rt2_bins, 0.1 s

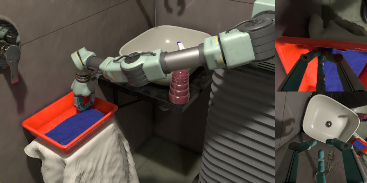R 591 -199 1166, 0 0 -100, 0 100 0, 30, tips 0 -23 147, 20 12 147, -20 12 147. L 663 351 712, 14 1 -99, -82 -56 -12, 0, tips 0 5 147, 6 -3 148, -4 -4 149. Camera -185 1056 1482, 52 -66 -54, -79 -61 -1

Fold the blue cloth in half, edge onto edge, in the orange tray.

0 128 128 128 128 128 128 200 128 128 128 128 128 128 128 128 128 128 128 132 128 128 128 152 128 128 128 128 128 128 128 128 128
